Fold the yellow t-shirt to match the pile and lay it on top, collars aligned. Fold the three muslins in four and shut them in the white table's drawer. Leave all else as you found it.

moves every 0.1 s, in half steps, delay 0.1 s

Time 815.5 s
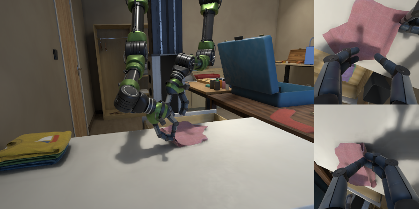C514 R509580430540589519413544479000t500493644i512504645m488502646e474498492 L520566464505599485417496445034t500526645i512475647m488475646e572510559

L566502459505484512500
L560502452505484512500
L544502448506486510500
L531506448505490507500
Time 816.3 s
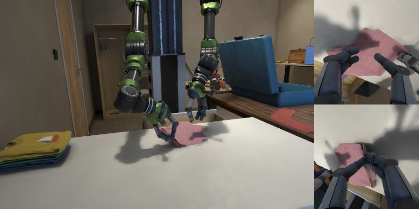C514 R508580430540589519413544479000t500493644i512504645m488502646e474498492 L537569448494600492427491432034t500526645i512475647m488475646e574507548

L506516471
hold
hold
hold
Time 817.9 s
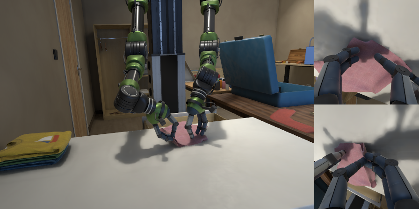C514 R508580430540589519413544479000t500493644i512504645m488502646e474498492 L535583439500600500428500431034t500526645i512475647m488475646e569499531

hold
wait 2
L503500504
L501504503
L501506503
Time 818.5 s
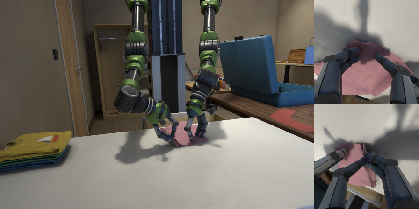C514 R508580430540589519413544479000t500493644i512504645m488502646e474498492 L535584439500600500428499431034t500526645i512475647m488475646e568498530

L501506503
L501506503
L501506503
L501506503
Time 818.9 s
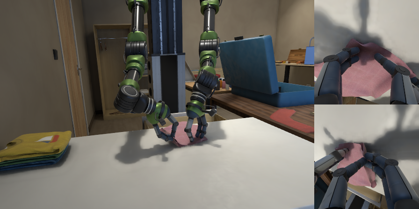C514 R508580430540589519413544479000t500493644i512504645m488502646e474498492 L535586439500600500428499431034t500526645i512475647m488475646e568498529

hold
hold
Lm500500501
L503506504
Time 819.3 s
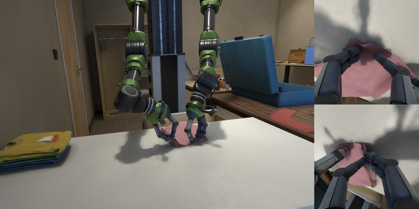C514 R508580430540589519413544479000t500493644i512504645m488502646e474498492 L534586439500600500428500431035t500526645i512475647m488475646e568497529

hold
Lm500501501
Lt500497501i500505500m500503501
Lt500496501m500504501
L503504504t500495500i500505500
Lt500494500i500505500m500504501
L502504505t500494500i500505500m500505500
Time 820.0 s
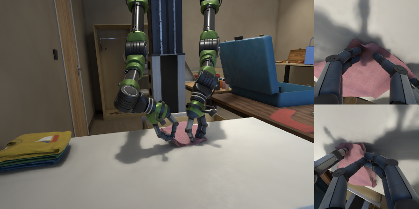C514 R508580430540589519413544479000t500493644i512504645m488502646e474498492 L535586439500600500428500431027t500522646i512479647m488477646e568497529

Lt500494500i500505500
Lt500494500i500506500m500505500
Lt500494500i500506500
Lt500494500i500506500m500504501
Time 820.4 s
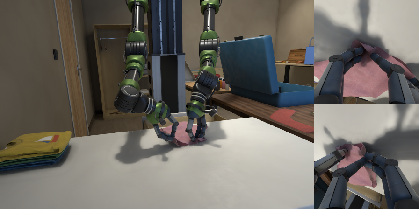C514 R508580430540589519413544479000t500493644i512504645m488502646e474498492 L535586439500600500428499431016t500517646i512485647m488482646e568497529

Lt500493499i500506499m500504500
Lt500498499i500506499m500505500
Li500506499m500505500
Li500505500
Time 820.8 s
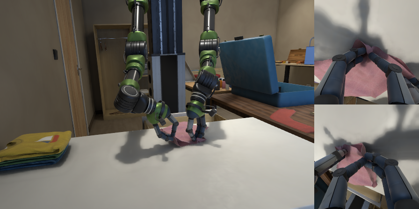C514 R509580430540589519413544479000t500493644i512504645m488502646e474498492 L535586439499600499428499431008t500513646i512491647m488486646e568497529

Li500505500m500504501
Li500505500m500504501
L501506503i500506499m500504500
Li500506499m500505500
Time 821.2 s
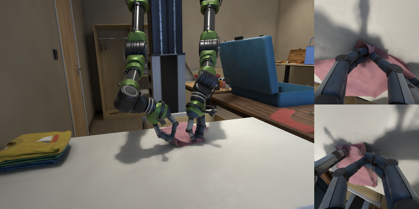C514 R508580430540589519413544479000t500493644i512504645m488502646e474498492 L535586439499600500428499431005t500514646i512495647m488490647e568497529

Lm500505500
L502504505
Lm500504501
Lm500504500
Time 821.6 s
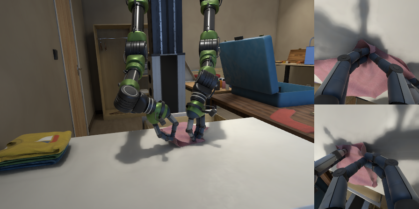C514 R508580430540589519413544479000t500493644i512504645m488502646e474498492 L535586439499600499428499431001t500515646i512498647m488495646e568497529

Li500501499m500502500
Lt500490496i500508496m500506497
Lt500481491i500515493m500512494
Lt500475487i500520489m500516491
L503504504i500518490
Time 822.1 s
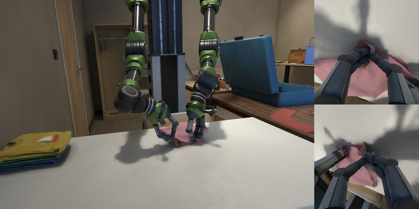C514 R508580430540589520413544479000t500493644i512504645m488502646e474498492 L534586439499600499428499431000t500512645i512500646m488499645e568497529

hold
L504504506
L504506506
hold
hold
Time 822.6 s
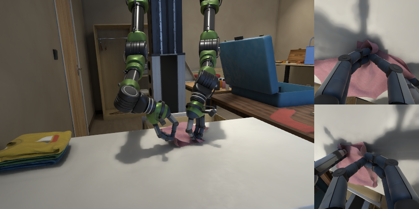C514 R508580430540589519413544479000t500493644i512504645m488502646e474498492 L534586439499600499428499431000t500512645i512500646m488500645e568497529

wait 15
L503490504500500500500
L504482506
L506472505497502501500
L506468505496502503500
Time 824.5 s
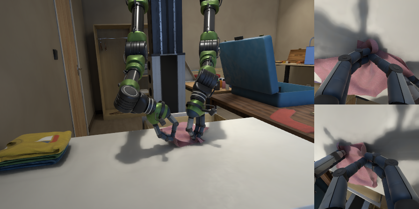C514 R509581430540589520413544479000t500493644i512504645m488502646e474498492 L534584439499600499428499431000t500512644i512500646m488500645e569498530

L504466506496502503500
L504466505496502503500
L504466505
L504468505498504504500
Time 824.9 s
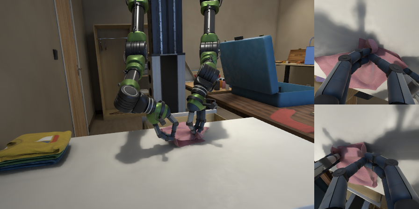C514 R509580430540589520413544479000t500493644i512504645m488502646e474498492 L535579439497600497427496432000t500512644i512500646m488500645e570501534

L503476504
hold
hold
hold
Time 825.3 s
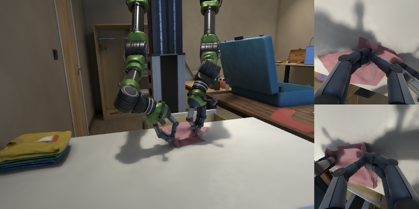C514 R509580430540589520413544479000t500493644i512504645m488502646e474498492 L535575440496600496426494433000t500512645i512500646m488500645e571502536

hold
Ri500486493m500482490
Rt500513493i500493496m500490494
Rt500497499i500507500m500507499
Rt500486501i500515501m500516500
Rt500484502i500517502m500514500
Rm500515501
Rt500495501i500506501m500508501
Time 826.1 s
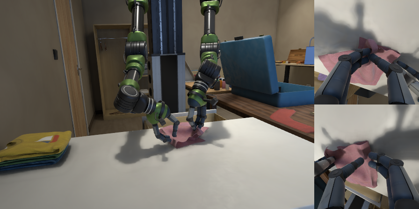C514 R508580430540589519413544479015t500482645i512516646m488513646e474498492 L535575440496600496426494433000t500512644i512500646m488500645e571502536

Ri500501500
hold
Rt500501500
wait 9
R503496504
hold
hold
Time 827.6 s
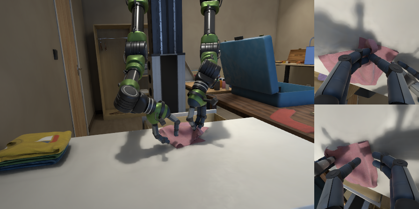C514 R508580430540589519413544479026t500478645i512521647m488521647e474498492 L535575440496600496426495433000t500512644i512500646m488500645e571502536

hold
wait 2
R488492501 L499498506
R479486498 L495496509498500499500
R478476495497500505500 L495490515496504498500
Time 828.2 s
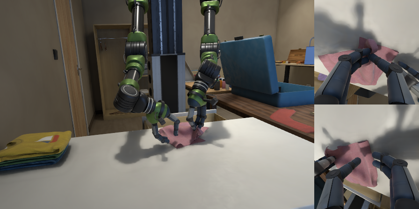C514 R508580430540589519413544479026t500478645i512521647m488521647e474498493 L535575440496600496426495433000t500512644i512500646m488500645e571502536

R485466495497500510500 L494484520493508496500
R494456495495502515500 L496478529491512495500
R499450493493502519500 L497474537489514495500
R505456494493502519500 L497472541491514495500
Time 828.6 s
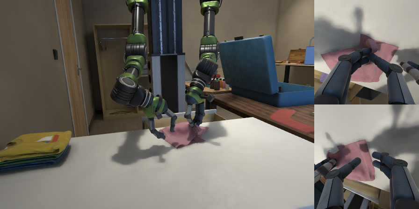C514 R505574428535592517410538478026t500478645i512521647m488521647e474500496 L534572443498600492422494437000t500512644i512500646m488500645e571504541

R509466491494500517500 L499470542492514494500
R514478494495500515500 L499470542494514495500
R519482494495500515500 L497470541496514495500
R526484498495500513500 L496472543496514495500
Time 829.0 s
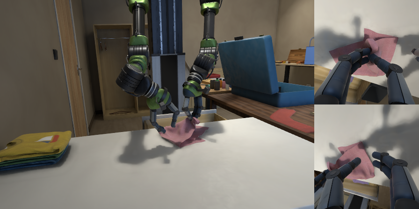C514 R506568427524596513406527477026t500478645i512521647m488521647e476502500 L534567450501599487417493445000t500512644i512500646m488500645e573507549

R531486500496500512500 L496470543496512494500
R537490503495500511500 L499472542496512494500
R538494504495500511500 L498472539496510494500
R538496504495500509500 L497474537497510496500
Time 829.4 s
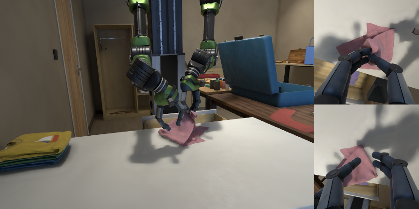C514 R511567426517598510405519477026t500478645i512521647m488521647e479503502 L533562457503599484413495452000t500511644i512500646m488500645e574509556

R536496505497500510500 L497478532497510496500
R525496504 L500486522
hold
hold
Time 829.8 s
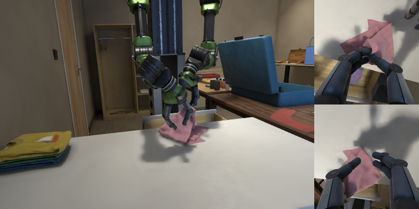C514 R517566427512599509404514476026t500478645i512521647m488521647e482503503 L533559462504598483410496456000t500511644i512500646m488500645e575510561

hold
hold
hold
R493494505496500498500t500495500i500505500m500505500 L504480500494500499500
R483490507494498495500 L508460497488502496500
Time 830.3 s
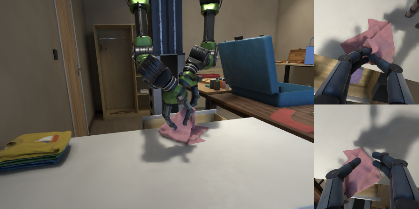C514 R517566426512599509404514476026t500478645i512521647m488521647e482503503 L533559462504598483410496456000t500511644i512500646m488500645e575510561

R478486509492498494500 L511446497485502495500
R477484511491498491500t500498500 L513442496483502494500
R478484513491498491500 L516440495480502494500
R477484515491498491500 L518436496480504494500
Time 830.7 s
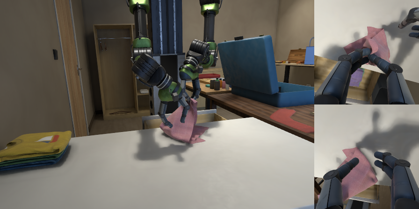C514 R513564428517599504405517475035t500473645i512526647m488526647e480505506 L535550461507596473410495458000t500511644i512500646m488500645e576511563

R476484517489498490500 L521434495480504494500
R479484519489498490500 L521430495480504494500
R478484525488494489500 L525428495482502495500
R479482528486492488500 L527426496484500496500
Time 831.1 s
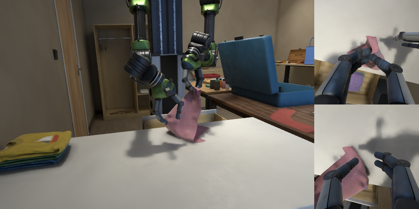C514 R509561430523597498406521472036t500473645i512526647m488526647e478507512 L538538459509592462408493461000t500511644i512500646m488500645e577511566

R479482532486490488500 L531424496485500495500
R479484536485490486500 L534422495485500495500
R480484539485490486500 L536422496484500496500
R481486542485490486500 L536424496486500497500
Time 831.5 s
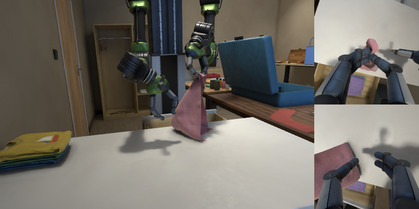C514 R505558435531595491410526464036t500473645i512526647m488526647e476509520 L544524458512587453408492462000t500511644i512500646m488500645e578511567

R484486541484488487500 L532430498486500497500
R488488541481486488500 L530434498487498495500
R492488538475482492500 L528440498488498496500
R494490538471478494500 L528444498490500497500
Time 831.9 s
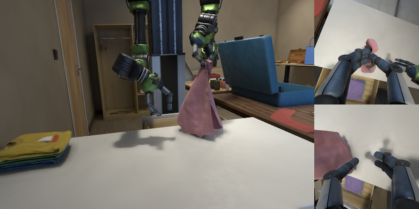C514 R502556442539590483416528455036t500473645i512526647m488526647e475511529 L549511457513583446408490462000t500511644i512500646m488500645e578511566

R497490537469478495500 L525448499492500498500
R500492536469478495500 L524452501492500498500
R501492534471478496500 L522454500492500498500
R503492533471478496500 L522458500492500498500
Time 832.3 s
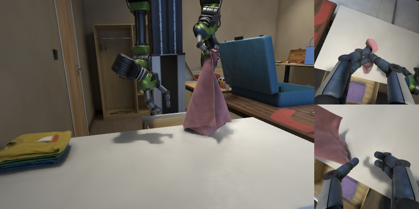C514 R502554448545585472424521439036t500473645i512526647m488526647e476512538 L554502456514580441408489463000t500511644i512500646m488500645e578511564

R504492531473480495500 L520460501493500496500
R507494530473480495500 L518466500495498497500
R508496529475482496500 L515470501495500497500
R511498528475482496500 L514472503494500499500
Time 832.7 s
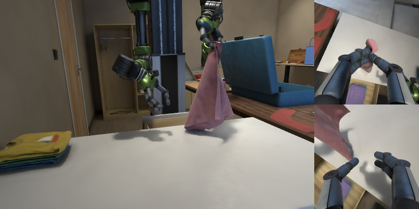C514 R503553453552578464433511427036t500473645i512526647m488526647e477512545 L557496456516577438408489463000t500511644i512500646m488500645e578511562

R510496525477484497500 L513476502494500499500
R510496525479484496500 L512480504494500499500
R507496517486490497500 L508486502
hold
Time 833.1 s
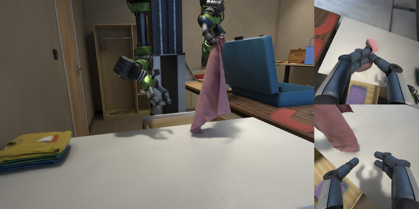C514 R505552457557571459441502420036t500473645i512526647m488526647e478512550 L559492456516575435408488464000t500511644i512500646m488500645e578510561

hold
hold
hold
hold
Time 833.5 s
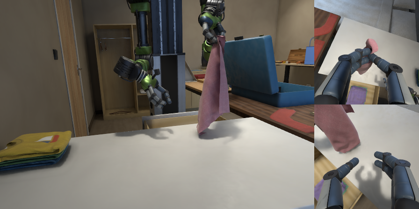C514 R505552458558570458441500419036t500473645i512526647m488526647e479511552 L560491456516574435408489464000t500511644i512500646m488500645e578510561

hold
hold
hold
hold
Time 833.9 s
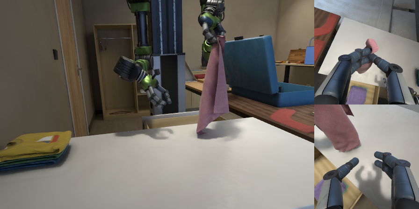C514 R505552458558570458441500419036t500473645i512526647m488526647e479511552 L560491456516574435408489464000t500511644i512500646m488500645e578510561

hold
R499500502
hold
R499500502
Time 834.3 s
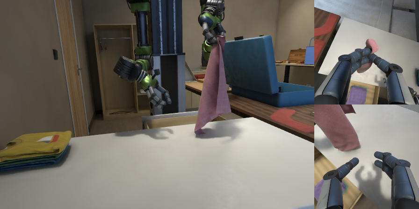C514 R505553458558570458441501419036t500473645i512526647m488526647e479511551 L560491456516574435408489464000t500511644i512500646m488500645e578510561

hold
hold
hold
hold
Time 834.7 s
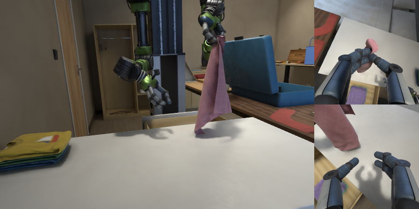C514 R505553458558570458441501419036t500473645i512526647m488526647e479511551 L560491456516574435408489464000t500511644i512500646m488500645e578510561

hold
hold
hold
hold
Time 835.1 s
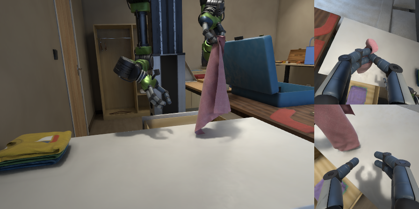C514 R505553458558570458441501419036t500473645i512526647m488526647e479511551 L560491456516574435408489464000t500511644i512500646m488500645e578510561

hold
hold
hold
hold
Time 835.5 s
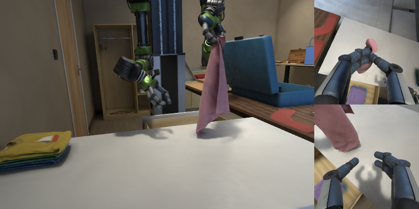C514 R505553458558570458441501419036t500473645i512526647m488526647e479511551 L560491456516574435408489464000t500511644i512500646m488500645e578510561

hold
hold
hold
hold
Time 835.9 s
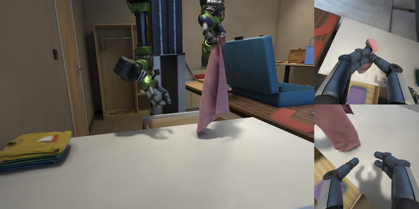C514 R505553458558570458441501419036t500473645i512526647m488526647e479511551 L560491456516574435408489464000t500511644i512500646m488500645e578510561

hold
hold
hold
hold
hold
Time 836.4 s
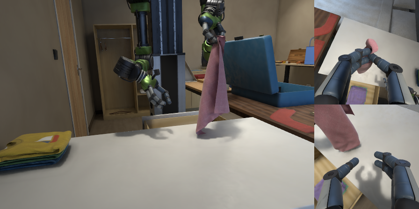C514 R505553458558570458441501419036t500473645i512526647m488526647e479511551 L560491456516574435408489464000t500511644i512500646m488500645e578510561

hold
hold
hold
hold
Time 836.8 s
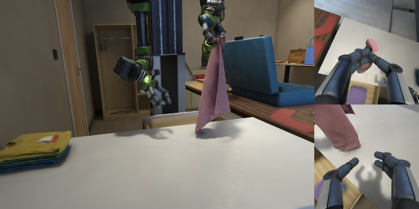C514 R505553458558570458441501419036t500473645i512526647m488526647e479511551 L560491456516574435408489464000t500511644i512500646m488500645e578510561

hold
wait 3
R514496498498496499500 L507498504499504497500
R528494494498494499500 L514498503497508492500
R539492490497492496500 L520498501497512489500
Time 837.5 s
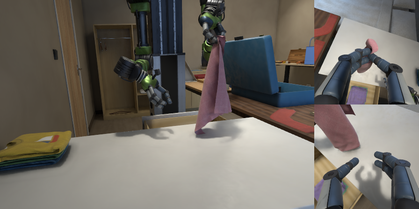C514 R506552457559570459442500418036t500473645i512526647m488526647e478511551 L560491456516574435407489465000t500511644i512500646m488500645e578510561

R543492491498490495500 L522498500497514487500
R547490491498490495500 L525496499497516487500
R550490490496488494500 L525496499497516485500
R553490489496488494500 L528496498497516485500
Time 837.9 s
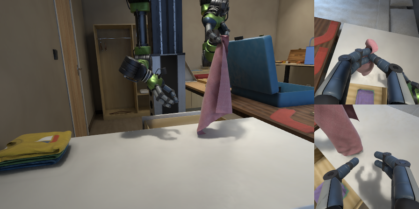C514 R514551455563568462447501415036t500473645i512526647m488526647e477512548 L564491455516572432404496474000t500511644i512500646m488500645e579510561

R554490487496488494500 L528498498497518485500
R556488486496488494500 L530496499497518483500
R556488486496488494500 L530498499497518483500
R556488486496486494500 L530498499496518482500
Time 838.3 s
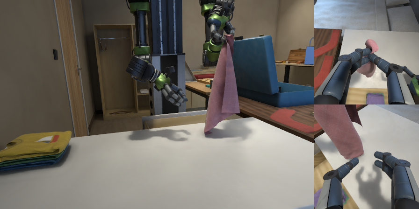C514 R524549453568565465454501411036t500473645i512526647m488526647e477512544 L569490455515569429401506484000t500511644i512500646m488500645e580510560

R556488486496486494500 L530498499496520482500
R557488489496486494500 L528496498497520485500
R556490488496488494500 L530496499497518485500
R554490487496488494500 L528498498497516485500
